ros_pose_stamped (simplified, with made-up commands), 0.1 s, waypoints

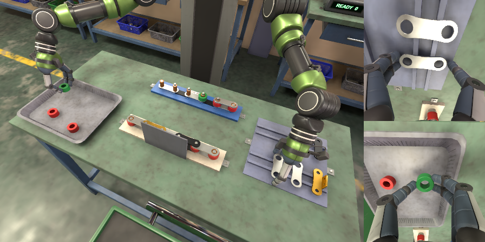R 378 -519 903, 0 0 -100, -99 15 0, 28, tips 0 -23 145, 12 22 146, -12 22 146. L 554 308 863, -2 0 -100, 97 -23 -2, 97, tips 0 58 145, 12 -57 147, -12 -57 147. Base. Camera 884 43 1439, -62 -9 -78, -18 98 2
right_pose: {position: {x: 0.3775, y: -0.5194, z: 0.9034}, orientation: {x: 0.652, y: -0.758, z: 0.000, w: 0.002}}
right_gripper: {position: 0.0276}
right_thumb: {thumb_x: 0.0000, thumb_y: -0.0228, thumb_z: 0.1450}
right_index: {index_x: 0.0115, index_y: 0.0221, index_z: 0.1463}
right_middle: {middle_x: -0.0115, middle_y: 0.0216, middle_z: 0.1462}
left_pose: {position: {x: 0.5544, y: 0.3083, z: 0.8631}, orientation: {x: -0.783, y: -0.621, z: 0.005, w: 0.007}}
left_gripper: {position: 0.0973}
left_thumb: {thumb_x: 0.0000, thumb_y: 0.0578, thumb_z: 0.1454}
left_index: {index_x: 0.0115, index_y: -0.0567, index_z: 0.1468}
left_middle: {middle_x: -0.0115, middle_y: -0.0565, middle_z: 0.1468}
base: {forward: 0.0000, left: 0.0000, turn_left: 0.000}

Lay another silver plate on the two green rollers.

right_pose: {position: {x: 0.3876, y: -0.4058, z: 0.9234}, orientation: {x: 0.736, y: -0.677, z: -0.001, w: 0.000}}
right_gripper: {position: 0.0138}
right_thumb: {thumb_x: 0.0000, thumb_y: -0.0144, thumb_z: 0.1428}
right_index: {index_x: 0.0115, index_y: 0.0148, index_z: 0.1444}
right_middle: {middle_x: -0.0115, middle_y: 0.0148, middle_z: 0.1444}
left_pose: {position: {x: 0.5537, y: 0.3087, z: 0.8626}, orientation: {x: -0.782, y: -0.624, z: 0.002, w: 0.009}}
left_gripper: {position: 0.0967}
left_thumb: {thumb_x: 0.0000, thumb_y: 0.0572, thumb_z: 0.1453}
left_index: {index_x: 0.0115, index_y: -0.0564, index_z: 0.1467}
left_middle: {middle_x: -0.0115, middle_y: -0.0567, middle_z: 0.1467}
base: {forward: 0.0001, left: 0.0001, turn_left: 0.000}
